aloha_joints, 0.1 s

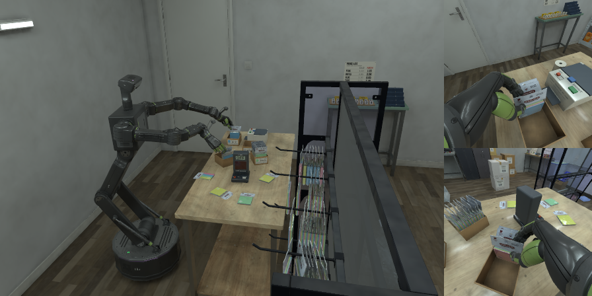R joints 83 1 -95 69 37 -84 142, 637 41 119, 44 30 -85, 56 -83 0, 19, tips 15 30 125, 24 64 125, 6 64 125, -10 40 66, -22 39 60. L joints 85 51 -99 63 46 -58 122, 673 493 117, 51 -10 -86, -18 -98 0, 19, tips 15 -30 124, 24 -64 125, 7 -64 125, -10 -40 66, -22 -39 59. Torso joints 454. Base. Camera 831 -2105 1091, -8 91 -40, 100 7 -4
[1.488, 0.885, -1.722, 1.107, 0.808, -1.016, 2.124, 0.20, 0.015, -0.030, 0.124, 0.024, -0.064, 0.125, 0.007, -0.064, 0.125, -0.010, -0.040, 0.066, -0.022, -0.039, 0.059, 1.443, 0.010, -1.666, 1.196, 0.650, -1.470, 2.479, 0.20, 0.015, 0.030, 0.125, 0.024, 0.064, 0.125, 0.006, 0.064, 0.125, -0.010, 0.040, 0.066, -0.022, 0.039, 0.060, 0.454, 0.000, 0.000, 0.000]

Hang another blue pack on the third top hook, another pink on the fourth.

[1.487, 0.884, -1.722, 1.106, 0.808, -1.016, 2.125, 0.19, 0.015, -0.031, 0.124, 0.024, -0.062, 0.125, 0.007, -0.062, 0.125, -0.010, -0.040, 0.066, -0.021, -0.039, 0.059, 1.443, 0.009, -1.666, 1.195, 0.651, -1.469, 2.478, 0.18, 0.015, 0.032, 0.125, 0.024, 0.062, 0.125, 0.006, 0.062, 0.125, -0.010, 0.041, 0.065, -0.021, 0.039, 0.060, 0.454, 0.000, 0.000, 0.000]
